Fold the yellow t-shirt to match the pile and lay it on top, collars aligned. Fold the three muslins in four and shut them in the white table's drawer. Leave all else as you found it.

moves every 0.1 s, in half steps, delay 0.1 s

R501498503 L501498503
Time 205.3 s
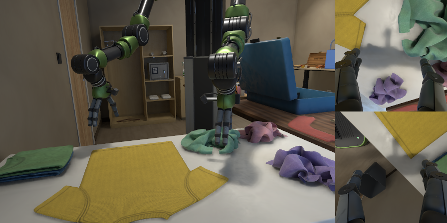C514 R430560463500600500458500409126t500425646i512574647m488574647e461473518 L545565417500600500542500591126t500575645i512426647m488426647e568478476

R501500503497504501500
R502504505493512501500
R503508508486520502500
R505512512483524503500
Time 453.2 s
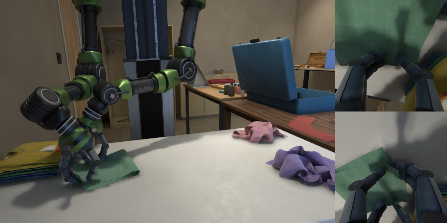C514 R431584387500600500402500478022t500480645i512519647m488519646e419516469 L429584418500600500411500455022t500520645i512481647m488481646e513515479

R502482501 L501482503
R502472501 L503472504
R504466500 L504466502
R504460500 L505462503
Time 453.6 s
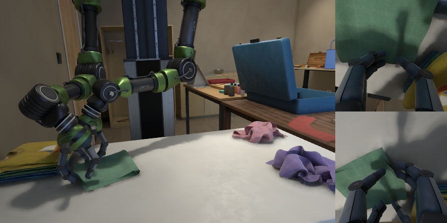C514 R431582387500600500402500478022t500480645i512519647m488519646e419516469 L429581418500600500411500455022t500520645i512481647m488481646e513515479

R506456501 L506458501
R506454501 L508456502
R506456501 L510456503
R508456502 L511458505
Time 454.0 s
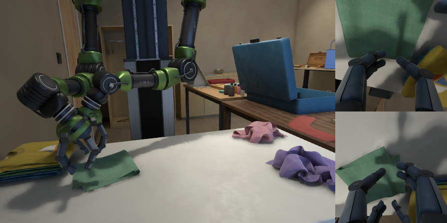C514 R432575387500600500402500478022t500480645i512519647m488519646e419516470 L430574418500600500411500455022t500520645i512481647m488481646e514515480

R508460502 L509460505
R506472501 L507472504
hold
hold
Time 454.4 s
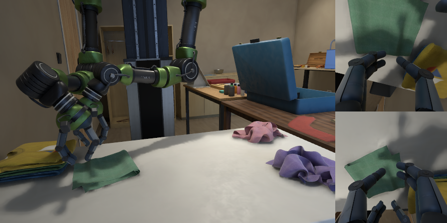C514 R433568387500600500402500478022t500480645i512519647m488519646e419516470 L431568419500600500411500455022t500520645i512481647m488481646e515515480

L502500501
hold
R502496501 L505496503
R508484497 L529484508500502500500
R516470495 L557472516500504500500
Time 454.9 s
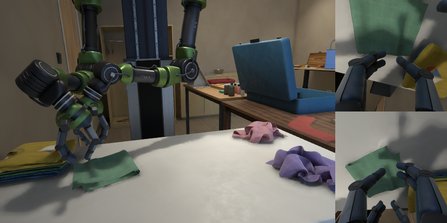C514 R433567387500600500402500478022t500480645i512519647m488519646e419516469 L432567419500600500411500455022t500520645i512481647m488481646e515515481

R522460493 L579462522500506500500
R524458492 L585458523500506500500
R522458491 L585458523500506500500
R521458490 L583458522501506498500
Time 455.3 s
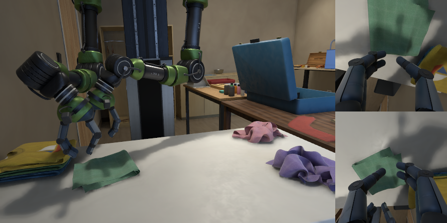C514 R436561385500600500402500478022t500480645i512519647m488519646e420515468 L443561421500600500410500457022t500520645i512481647m488481646e523517486

R519456489 L581458521501506498500
R521460490 L577460521501506498500
R514472494 L553474516
L527488509
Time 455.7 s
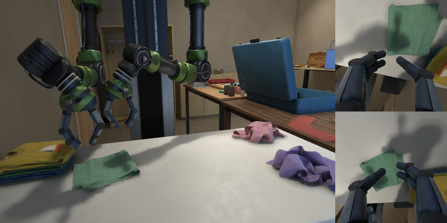C514 R440554383500600500402500478022t500480645i512519647m488519646e420515464 L458554425500600500408500461022t500520645i512481647m488481646e532517494

L507496504
hold
hold
hold
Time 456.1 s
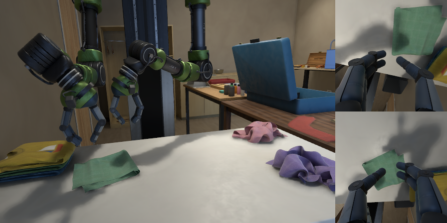C514 R440552383500600500402500478022t500480645i512519647m488519646e421514464 L462552426500600500408500461022t500520645i512481647m488481646e533517496

hold
B500503504
B499512515
B497524530
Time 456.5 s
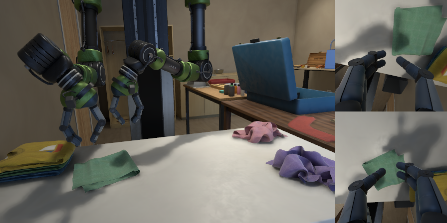C514 R441553383500600500403500478022t500480645i512519647m488519646e421514463 L462552426501600500408501461022t500520645i512481647m488481646e534517496

B496537544
B494547556
B493553565
B492557570
